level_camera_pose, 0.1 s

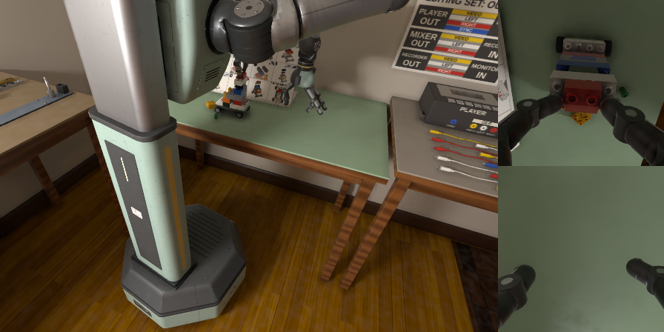R 226 483 1001, 0 100 0, 85 0 -53, 76, tips 0 -48 145, 23 103 129, 0 46 146, -23 103 129. L -2 375 1048, 1 100 2, -35 2 -94, 31, tips 0 26 144, 23 -89 139, 0 -23 146, -23 -88 140. Base. Camera 1299, 4 63 78, 100 -7 0
R556621500500600500585500447076t500500500i500500500m500500500r500500500 L499594512501600502465502406031t500500500i500500500m500500500r500500500 B500500500

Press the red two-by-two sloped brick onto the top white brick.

Rm500501500 L499590512501600502465502406035t500501500i500497498m500498500r500496497
